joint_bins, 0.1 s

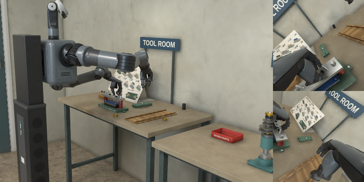R joints 43 79 -47 122 66 -53 29, 574 -210 1015, 1 0 -100, 88 47 1, 58, tips 16 9 124, 27 84 125, 6 84 125, -13 40 67. L joints 24 25 -48 116 1 -90 57, 530 49 922, 5 3 -100, -100 0 -5, 18, tips 17 -30 123, 25 -64 124, 6 -64 125, -13 -40 66. Torso joints 687. Base. Camera -763 -1735 1393, 63 75 -20, 77 -64 1

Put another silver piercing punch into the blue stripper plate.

128 128 128 128 128 128 128 156 128 128 128 128 128 128 128 128 128 128 128 128 130 132 134 132 134 125 124 49 128 129 128 128 128 128 128 128 128 128 128 128 128 128 128 128
